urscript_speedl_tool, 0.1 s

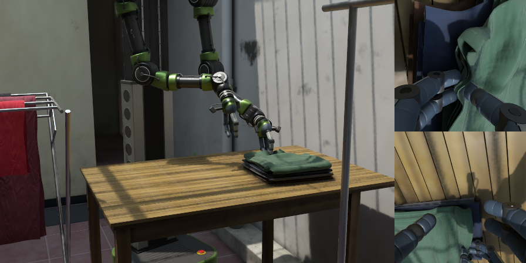R 148 365 1907, 14 98 -13, -22 16 96, 53, tips 0 -36 146, 12 34 147, -12 34 146. L 311 459 1935, 16 82 -55, 25 -57 -78, 0, tips 0 7 147, 12 -8 147, -12 -9 147. Base. Camera 1328, 0 18 98, 100 1 0

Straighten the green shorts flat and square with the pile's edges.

speedl(in_tool([0.000, 0.000, 0.000, 0.00, 0.00, 0.00]), a=5) # right
rq_move(147) # right
set_thumb([0.000, 0.000, 0.000]) # right
set_index([0.000, 0.000, 0.000]) # right
set_middle([0.000, 0.000, 0.000]) # right
speedl(in_tool([-0.001, 0.018, -0.026, 0.00, 0.00, 0.00]), a=5) # left
rq_move(255) # left
set_thumb([0.000, 0.000, 0.000]) # left
set_index([0.000, 0.000, 0.000]) # left
set_middle([0.000, 0.000, 0.000]) # left
set_base([0.000, 0.000, 0.00])
